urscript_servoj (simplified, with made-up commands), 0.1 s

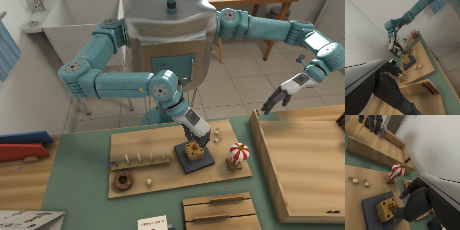R joints 107 23 -82 93 75 -64 28, 594 4 114, 1 2 -100, 72 70 2, 15, tips 15 25 124, 15 68 126, 6 43 67. L joints 82 77 -54 99 127 -69 -53, 509 313 133, 8 -25 -97, -33 91 -26, 96, tips 15 12 123, 21 -106 124, 4 -106 125. Torso joints 159. Base. Camera 942 -124 668, -64 10 -76, 16 99 -1
right: servoj([1.8699, 0.4013, -1.4303, 1.6154, 1.3079, -1.1187, 0.4935])
right: rq_move(215)
right: set_thumb([0.015, 0.025, 0.124])
right: set_index([0.015, 0.068, 0.126])
right: set_middle([0.006, 0.043, 0.067])
left: servoj([1.4274, 1.3395, -0.9421, 1.7314, 2.2131, -1.2091, -0.9171])
left: rq_move(0)
left: set_thumb([0.015, 0.012, 0.123])
left: set_index([0.021, -0.106, 0.124])
left: set_middle([0.004, -0.106, 0.125])
set_torso([0.159])
set_base([0.000, 0.000, 0.0000])

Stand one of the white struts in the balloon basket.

right: servoj([1.9031, 0.4695, -1.4315, 1.6737, 1.3073, -1.1361, 0.5510])
right: rq_move(217)
right: set_thumb([0.016, 0.026, 0.124])
right: set_middle([0.006, 0.044, 0.073])
left: servoj([1.4254, 1.3382, -0.9438, 1.7322, 2.2112, -1.2066, -0.9170])
set_torso([0.160])
